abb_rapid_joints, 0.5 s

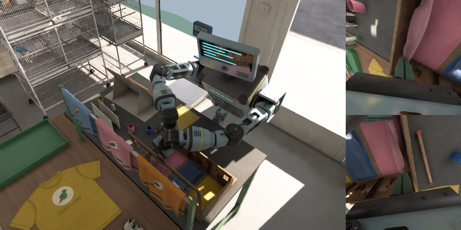R joints 140 16 -107 82 109 -81 62, 560 -58 117, 0 1 -100, -1 -100 -1, 2. L joints 122 2 -82 47 96 -69 -134, 687 -55 117, 19 -44 -88, 0 89 -45, 2. Torso joints 337. Base. Camera 1199 561 1242, -51 -48 -72, -69 73 0
T_ROB_R: MoveAbsJ [140.2,15.8,-107.3,81.8,109.4,-80.7,62.2], vmax, fine, tool0;
T_ROB_R: g_MoveTo 2.3;
T_ROB_L: MoveAbsJ [121.7,1.7,-82.2,46.9,95.7,-68.9,-134.2], vmax, fine, tool0;
T_ROB_L: g_MoveTo 2.1;
Set_torso [336.8];
Set_base [0.0,0.0,0.0];

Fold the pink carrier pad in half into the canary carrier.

T_ROB_R: MoveAbsJ [138.2,14.0,-107.6,81.0,108.4,-78.7,63.2], vmax, fine, tool0;
T_ROB_R: g_MoveTo 0.0;
T_ROB_L: MoveAbsJ [119.8,4.6,-82.9,50.9,94.0,-67.1,-132.9], vmax, fine, tool0;
T_ROB_L: g_MoveTo 1.0;
